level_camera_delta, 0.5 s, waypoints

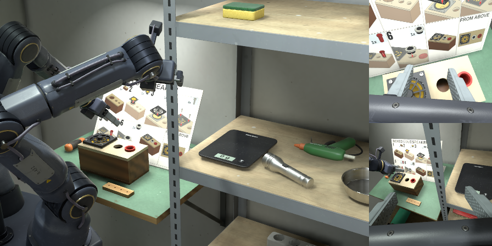R -78 395 1215, 6 50 87, 99 9 -13, 110. L -265 687 1667, 51 75 42, 64 0 -77, 55. Base. Camera 876, -1 39 92, 100 2 0

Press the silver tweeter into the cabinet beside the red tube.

R500500501500500500500 L396488658504504495500 B500500500
